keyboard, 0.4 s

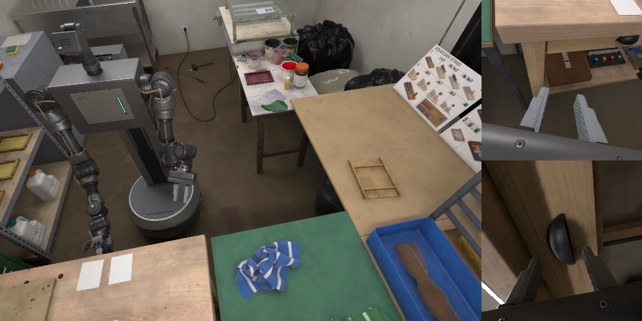R -615 1099 345, 43 -3 -90, 1 100 -3, 54. L -296 956 576, -15 69 -71, -98 0 21, 35. Base. Camera 1864, -3 77 63, 100 4 0

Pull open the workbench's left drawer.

R> d16 r1 s29 x3
